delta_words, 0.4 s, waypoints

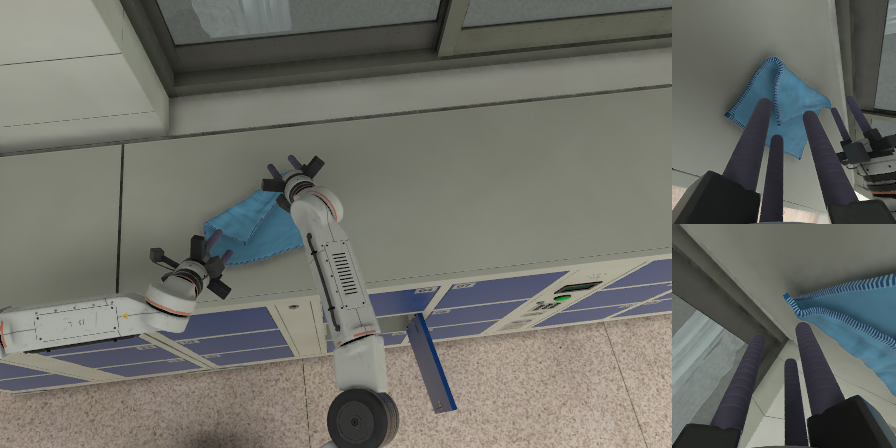R -128 1079 575, -36 60 72, 27 80 -54, 44. L -267 1081 385, 16 67 72, 15 -74 65, 44. Camera 2153, 0 93 37, 100 0 0

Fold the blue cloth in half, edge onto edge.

R right 7 up 20 near 57 tipnear 2 tipright 1 L right 0
